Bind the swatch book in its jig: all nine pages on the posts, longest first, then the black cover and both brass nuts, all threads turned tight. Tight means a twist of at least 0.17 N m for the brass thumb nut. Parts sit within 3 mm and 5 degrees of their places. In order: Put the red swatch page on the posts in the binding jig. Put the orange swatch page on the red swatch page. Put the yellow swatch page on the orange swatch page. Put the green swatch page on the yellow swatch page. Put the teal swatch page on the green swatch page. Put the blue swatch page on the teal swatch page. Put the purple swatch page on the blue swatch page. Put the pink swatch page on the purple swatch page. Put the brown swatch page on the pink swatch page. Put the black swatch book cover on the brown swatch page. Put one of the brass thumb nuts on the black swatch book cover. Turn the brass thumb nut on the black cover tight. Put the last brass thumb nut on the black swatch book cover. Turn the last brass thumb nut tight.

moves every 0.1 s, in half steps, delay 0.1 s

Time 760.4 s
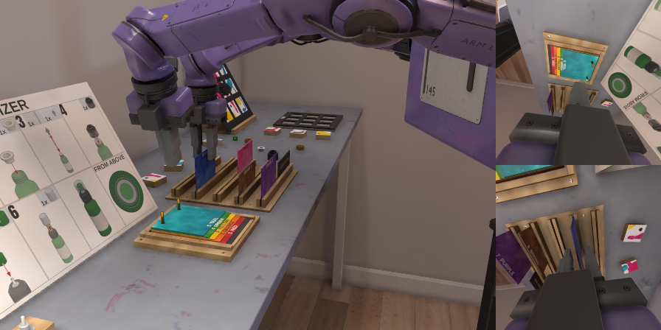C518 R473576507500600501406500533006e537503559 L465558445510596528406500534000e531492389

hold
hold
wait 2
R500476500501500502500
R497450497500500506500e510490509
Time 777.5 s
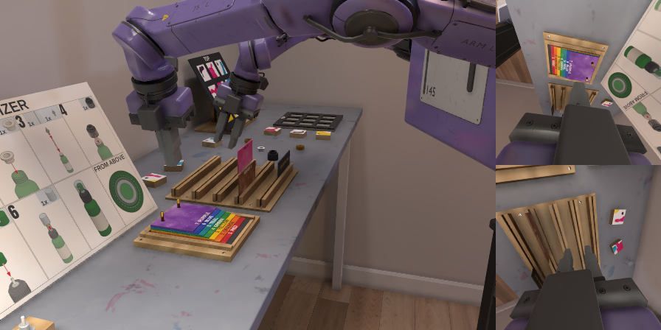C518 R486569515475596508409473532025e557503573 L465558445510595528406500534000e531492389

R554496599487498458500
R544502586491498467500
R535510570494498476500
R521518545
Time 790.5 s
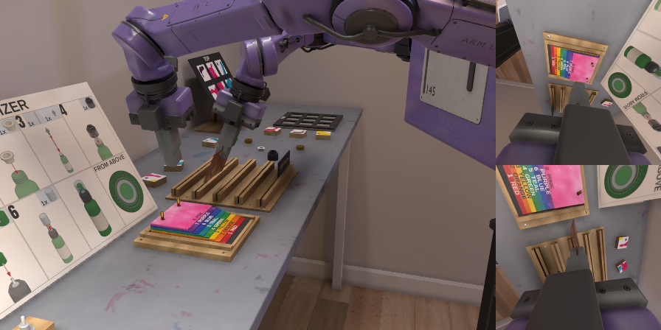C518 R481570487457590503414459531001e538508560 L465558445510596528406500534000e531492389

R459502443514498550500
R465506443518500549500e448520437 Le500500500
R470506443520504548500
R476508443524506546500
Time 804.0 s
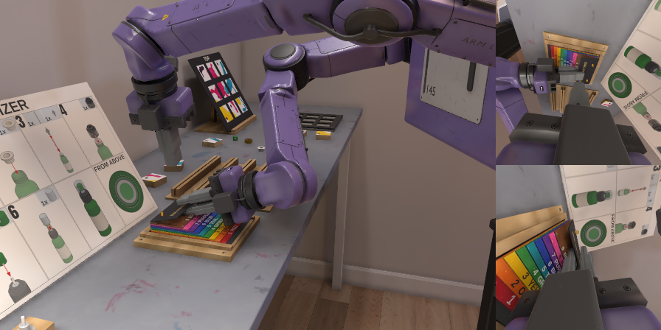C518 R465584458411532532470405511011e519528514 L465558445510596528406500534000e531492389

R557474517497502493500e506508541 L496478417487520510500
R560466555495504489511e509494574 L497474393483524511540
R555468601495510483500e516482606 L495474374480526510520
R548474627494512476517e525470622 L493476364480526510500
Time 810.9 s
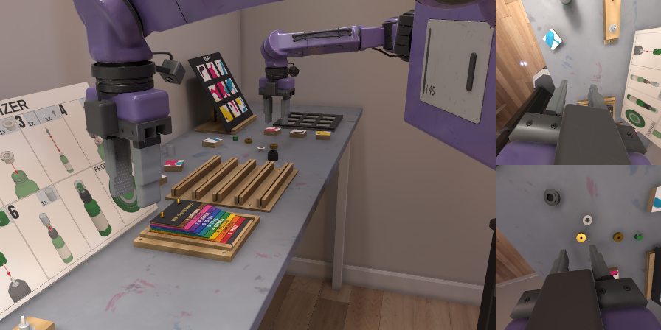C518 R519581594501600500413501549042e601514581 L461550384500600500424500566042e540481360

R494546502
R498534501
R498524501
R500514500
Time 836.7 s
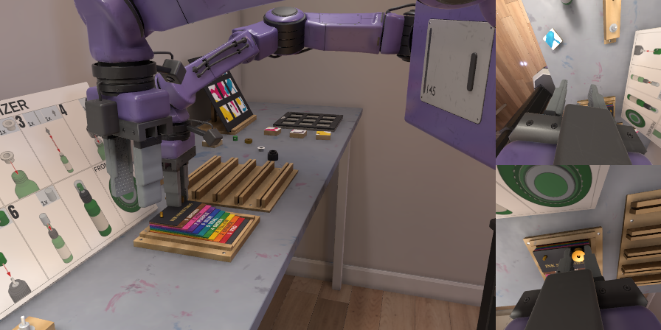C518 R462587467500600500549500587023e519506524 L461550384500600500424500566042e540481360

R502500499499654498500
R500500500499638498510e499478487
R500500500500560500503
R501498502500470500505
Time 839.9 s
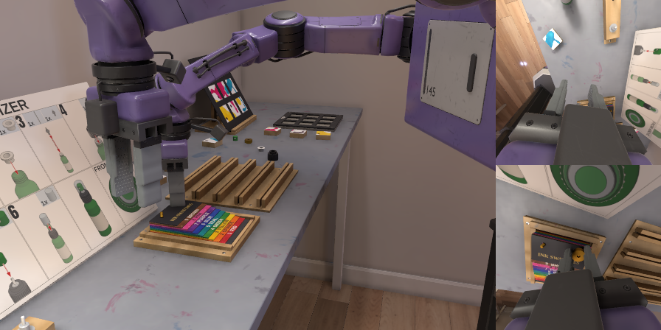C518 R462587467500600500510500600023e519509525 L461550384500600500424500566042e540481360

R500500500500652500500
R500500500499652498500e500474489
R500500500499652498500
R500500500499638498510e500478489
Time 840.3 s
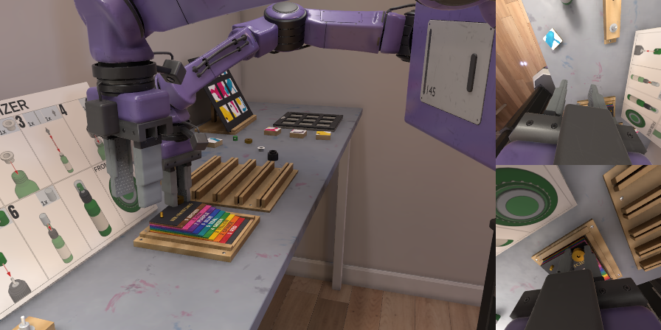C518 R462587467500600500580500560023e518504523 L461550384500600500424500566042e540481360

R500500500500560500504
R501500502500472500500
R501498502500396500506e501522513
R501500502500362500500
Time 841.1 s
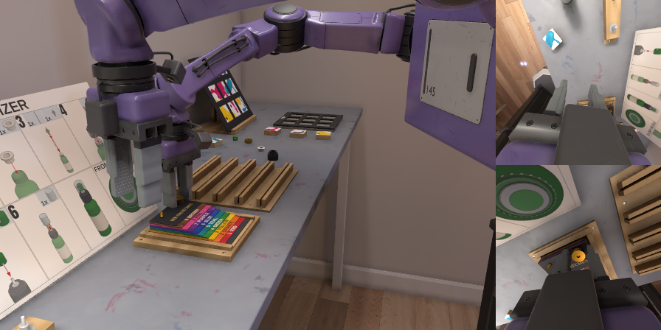C518 R462587467500600500541500591034e519508524 L461550384500600500424500566042e540482360

R500500500500348500500e502532510 Le502498499
R501500502500348500500
R500500500500348500500e503528507
R500500500500348500500
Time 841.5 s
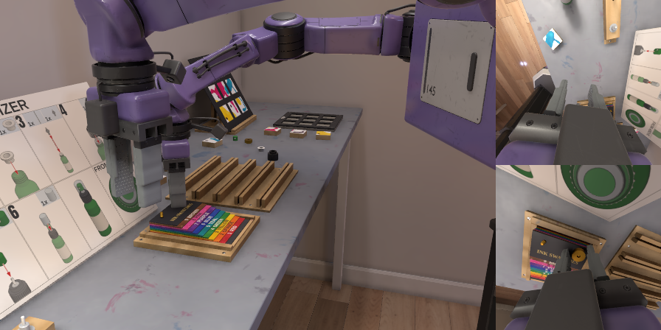C518 R462587467500600500460500592034e519512526 L461550384500600500424500566042e540481360

R500500500500348500500e502528504
R500500500501362502486
R500500500500438500500
R500498500500528500486e500496500
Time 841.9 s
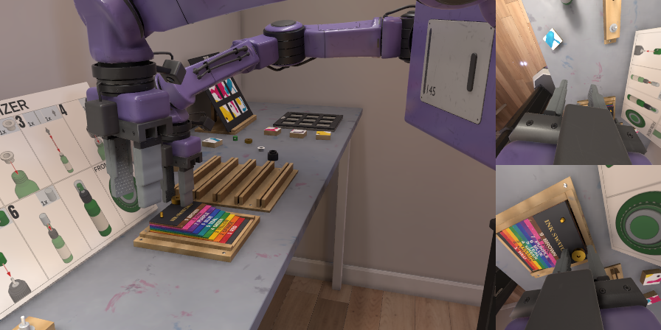C518 R462587467500600500407500536024e519516526 L461550384500600500424500566042e540482360

R500498500500602500500
R500498500500638500500e498480496
R500498500500650500500
R500498500500652500500e498476494
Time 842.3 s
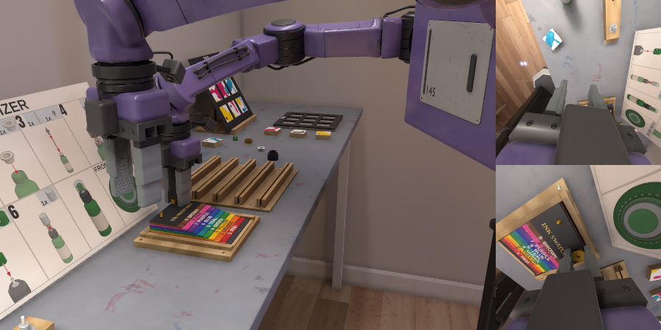C518 R462587467500600500433500574024e519513526 L461550384500600500424500566042e540481360

R500498500500652500500
R502500499500652500500e500476496
R502498499500652500500
R502498499500654500500e499476492
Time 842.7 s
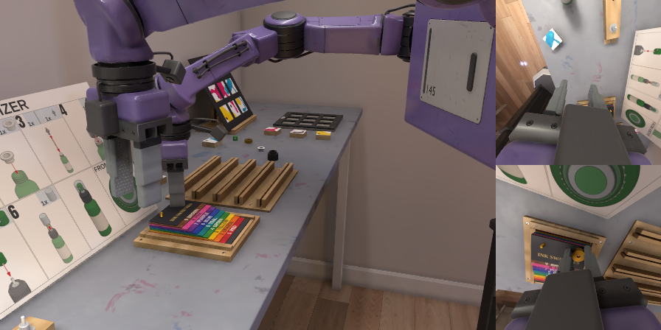C518 R462587467500600500509500600024e519509525 L461550384500600500424500566042e540481360

R500498500499652498500
R500498500499652498500e501474491
R500498500499652498500
R500498500500646500500e499474487
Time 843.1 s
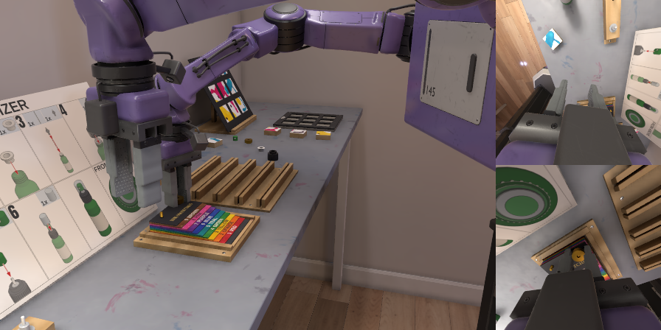C518 R462587467500600500580500560024e518505523 L461550384500600500424500566042e540481360

R500498500500608500500
hold
hold
hold
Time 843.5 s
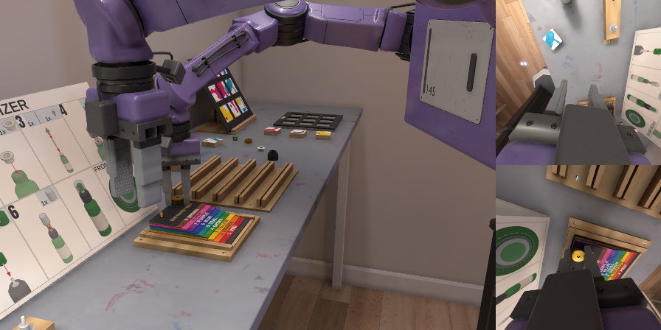C518 R462587467500600500600500509024e519502522 L461550384500600500424500566042e540481360

hold
hold
R502498499500454500510
R502498499500408500500e499518509
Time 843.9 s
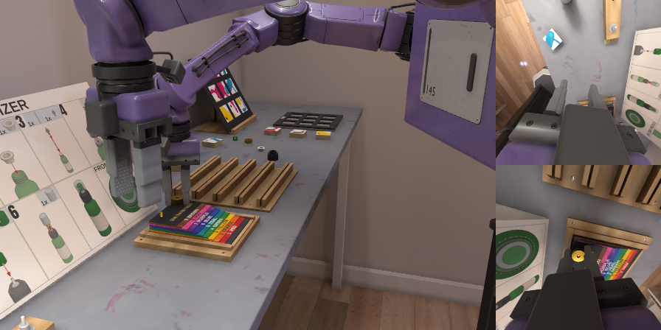C518 R462587467500600500600500508024e519502522 L461550384500600500424500566042e540481360

R503498501500368500500
R501502502500354500500e499534513
R501502502500350500500
R500502500500348500500e500534511
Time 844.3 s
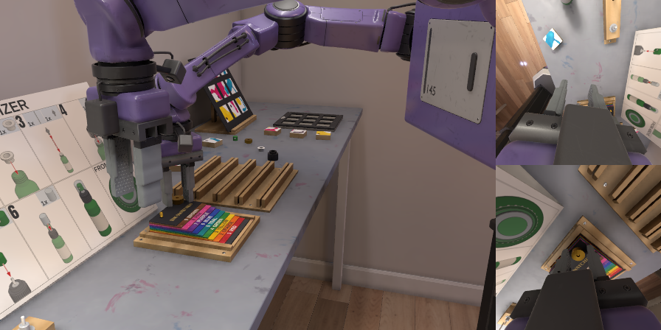C518 R462587467500600500574500568034e519506524 L461550384500600500424500566042e540481360

R501500502500348500500
R500500500500348500500e499530509
R500498500500348500500
R500500500500348500500e502528506
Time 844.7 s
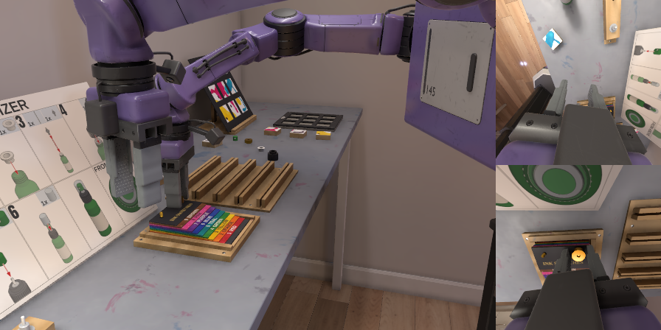C518 R462587467501600500500500600034e519511525 L461550384500600500424500566042e540481360

R500500500501348502500
R500502500501348502500e503528507
R501500502501348502500
R500500500500362500486e505526507
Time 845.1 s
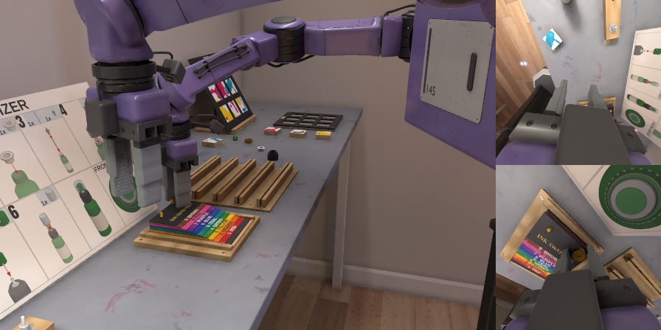C518 R462587467500600500426500567034e519515526 L461550384500600500424500566042e540481360

R500500500500440500500
R500500500500530500477
R500500500500604500500e499482498
R500500500500638500500
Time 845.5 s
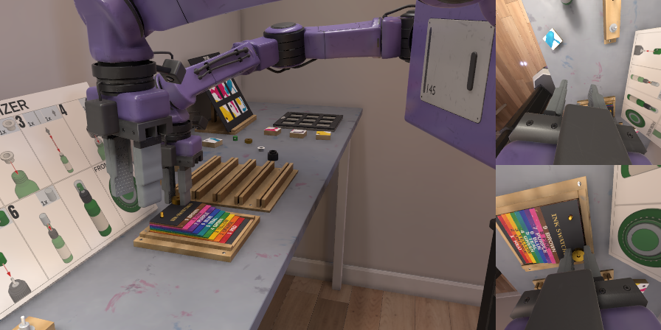C518 R462587467500600500410500544022e519515526 L461550384500600500424500566042e540481360

R500500500500648500500e498480496
R500500500500652500500
R500500500499652498500e496480491
R500500500499652498500
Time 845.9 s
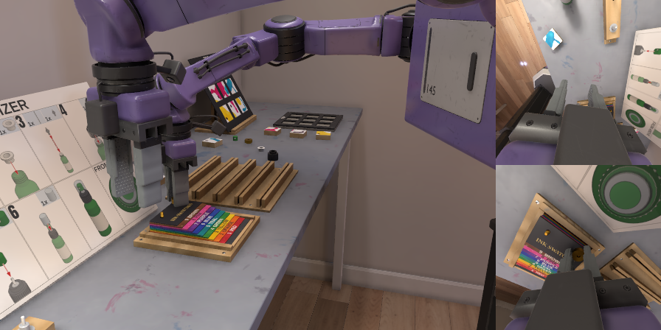C518 R462587467500600500469500595022e519511525 L461550384500600500424500566042e540481360

R500500500499652498500e499476492
R500500500500652500500
R500500500500652500500e498478490
R500500500500652500500
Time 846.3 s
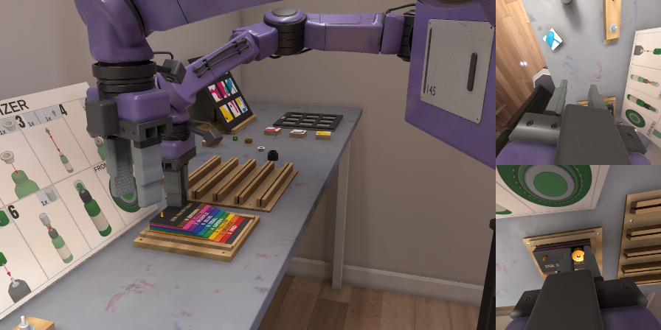C518 R462587467500600500549500587022e519507524 L461550384500600500424500566042e540481360

R500500500499654498500
R500500500499638498510e499476487
R500500500500562500505
R500500500500470500500
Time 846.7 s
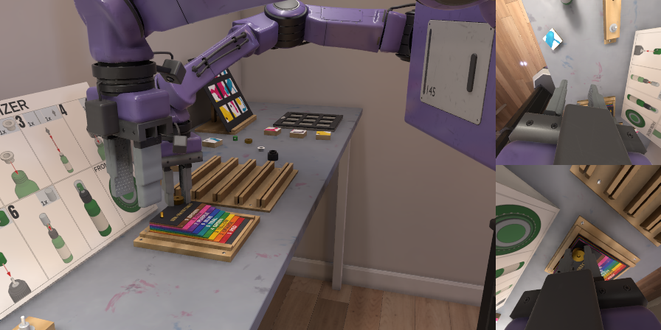C518 R462587467501600499596499526032e518503522 L461550384500600500424500566042e540481360

R501500502500396500500e500522511
R501500502500362500507
R501500502500352500500e502532516
R500500500500350500500
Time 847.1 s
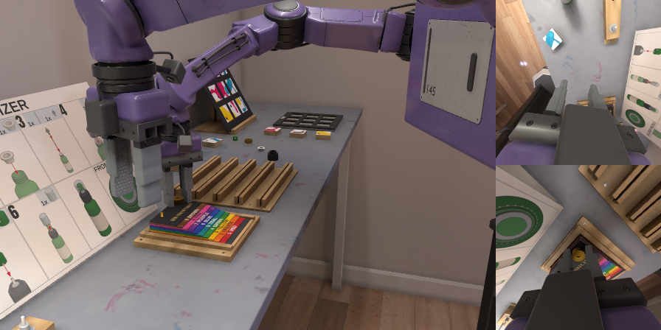C518 R462587467501600500574500568034e518506524 L461550384500600500424500566042e540481360

R500500500500348500500e503530512
R500500500500348500500
R500500500500348500500e502530510 Le499502498
R500500500500348500500
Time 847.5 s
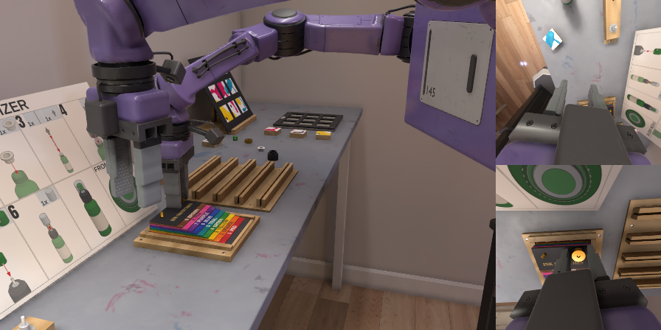C518 R462587467501600500500500600034e519511525 L461550384500600500424500566042e540482360

R500500500500348500500e503532507
R500500500498348501500
R500500500498348501500
R501500502499354503500e500522506
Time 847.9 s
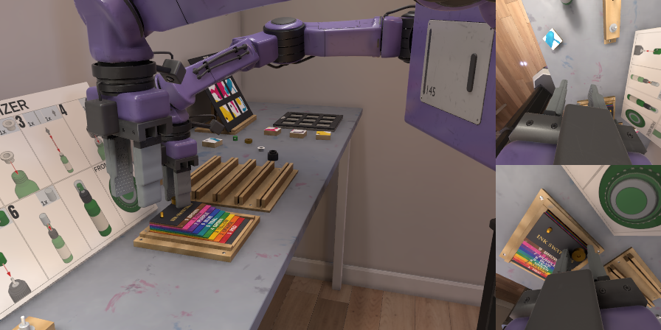C518 R462587467501600500426500568034e519515526 L461550384500600500424500566042e540482360

R500500500501392502500
hold
hold
hold
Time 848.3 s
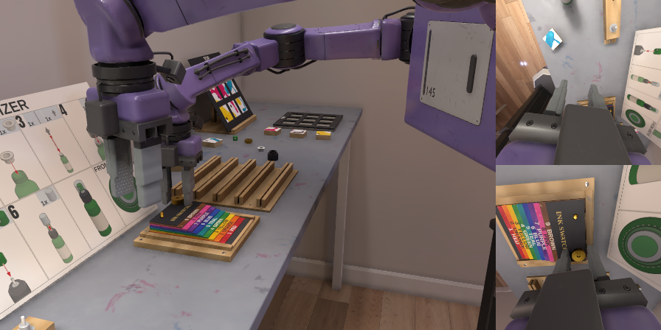C518 R462587467500600500402500518034e519517527 L461550384500600500424500566042e540482360

hold
hold
R502500499500546500477
R502500499500592500500e499488498
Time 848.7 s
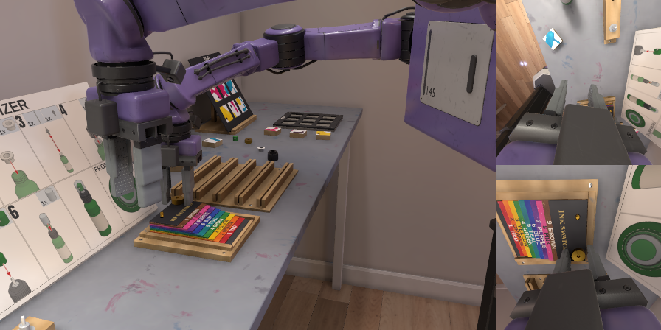C518 R462587467500600500401500517034e519517527 L461550384500600500424500566042e540482360

R500500500500632500500
R500500500500646500500e498482494
R500500500500650500500
R500500500499652498500e497476493
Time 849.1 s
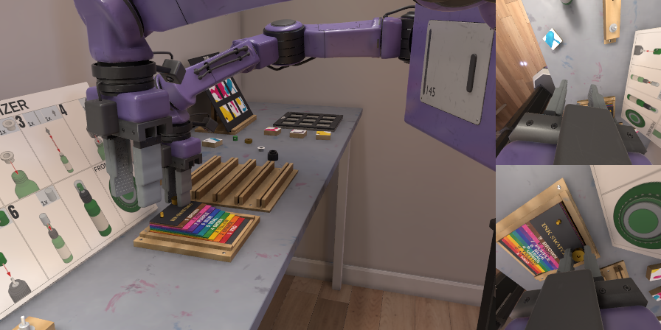C518 R462587467500600500433500574023e519513526 L461550384500600500424500566042e540482360

R500500500499652498500e498478496
R500500500499652498500
R500500500500652500500
R500498500500652500500e499474492
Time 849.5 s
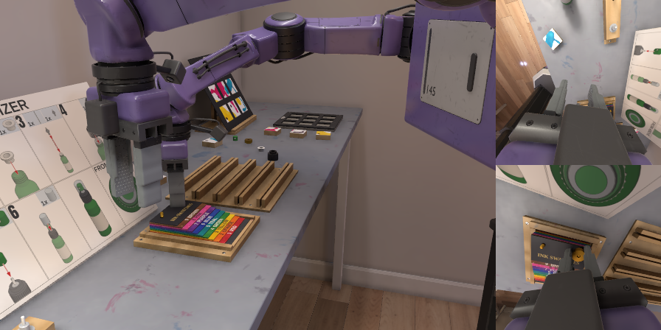C518 R462587467501600500509500600023e519509524 L461550384500600500424500566042e540482360

R500498500500654500500
R500498500500654500500e501472493
R500498500500654500500
R500498500500642500510e500474489
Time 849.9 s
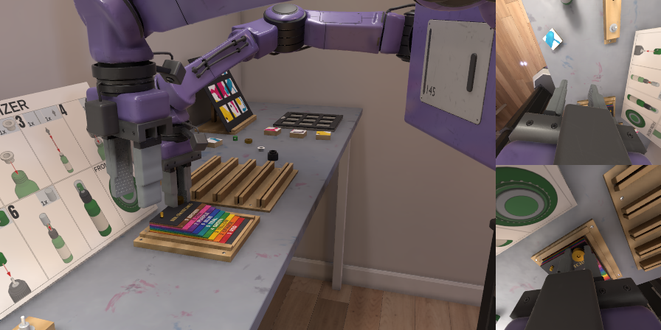C518 R462587467501600500580500560022e518505523 L461550384500600500424500566042e540482360

R500498500500590500505
R500500500500530500500
R501500502500482500500
R501500502500460500500
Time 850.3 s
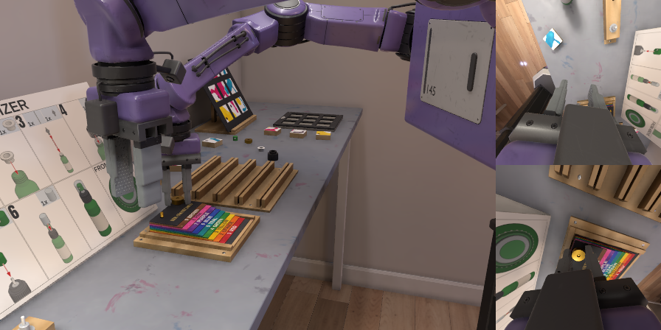C518 R462587467500600499598500518027e518503522 L461550384500600500424500566042e540482360

R501500502500452500500
R502500499500444500507e501514508
R502500499500418500500
R500500500500388500500e499528509
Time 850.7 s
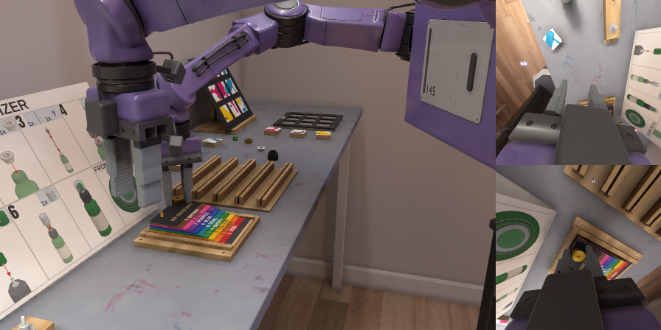C518 R462587467501600499590500543034e518505523 L461550384500600500424500566042e540482360

R500500500500364500500
R500500500500354500500e499532509
R500500500501350502500
R500500500500348500500e502526510
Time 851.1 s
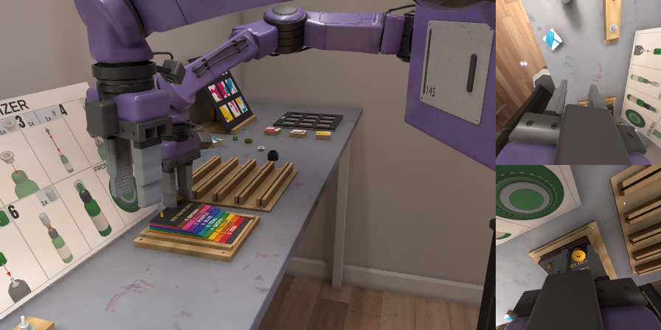C518 R462587467501600500540500592034e519509525 L461550384500600500424500566042e540481360

R500500500500348500500
R500500500500348500500e503528507
R500500500500348500500
R501500502498348501500e501530508
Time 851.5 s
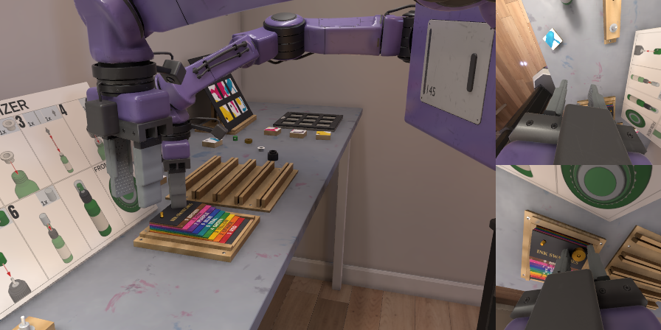C518 R462587467501600500460500592034e519513526 L461550384500600500424500566042e540481360

R501500502498348501500
R501500502500362500486e502526506
R500500500501440502500
R499500498500530500488e498500496
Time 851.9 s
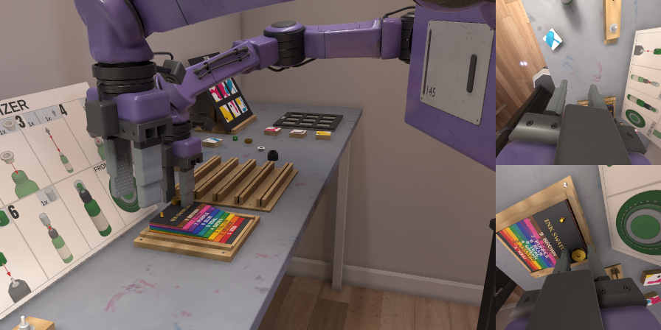C518 R462587467500600500406500535023e519516527 L461550384500600500424500566042e540482360

R500500500500602500500
R500500500500638500500e498478496
R500500500500500500500 L500500500
hold
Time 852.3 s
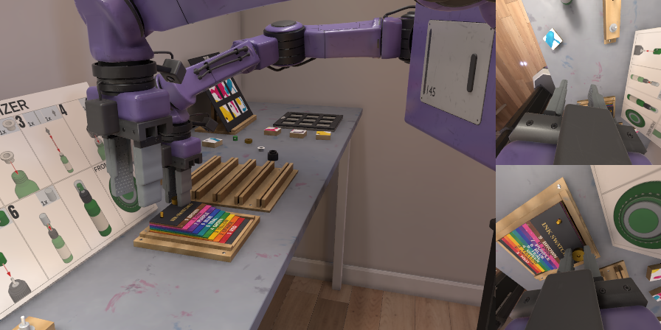C518 R462587467500600500432500573022e519514526 L461550384500600500424500566042e540482360

hold
hold
hold
R502500499500498500500
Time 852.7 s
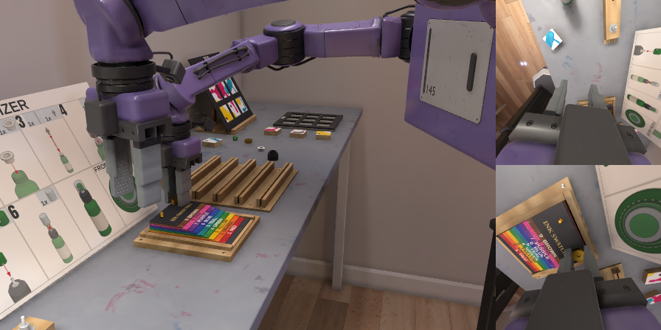C518 R462587467500600500415500552022e519515526 L461550384500600500424500566042e540482360

R502500499500514500500e501506502
R502500499500530500500
R500500500500542500500
R500500500500544500500
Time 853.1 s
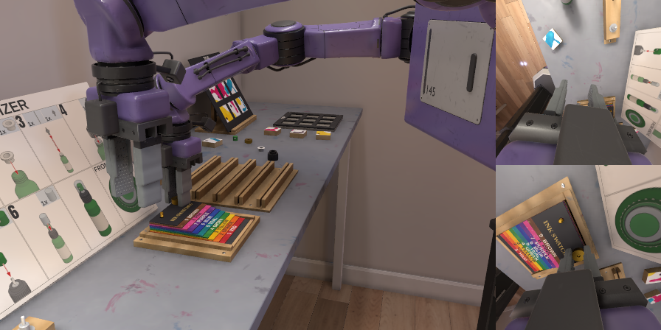C518 R462587467500600500419500558022e519515526 L461550384500600500424500566042e540482360

R500500500500534500500
hold
hold
hold
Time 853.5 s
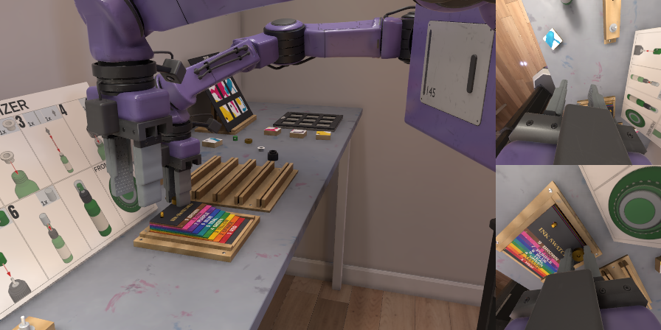C518 R462587467500600500429500571022e519514526 L461550384500600500424500566042e540482360

hold
R497500499500502500520
hold
hold
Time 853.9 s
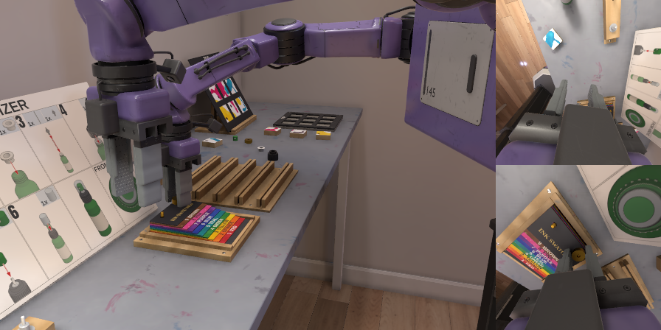C518 R462587467500600500430500571042e519514526 L461550384500600500424500566042e540482360

R500500500
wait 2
R505476511
R510454524500502500500
R520436554500506500500e521468565
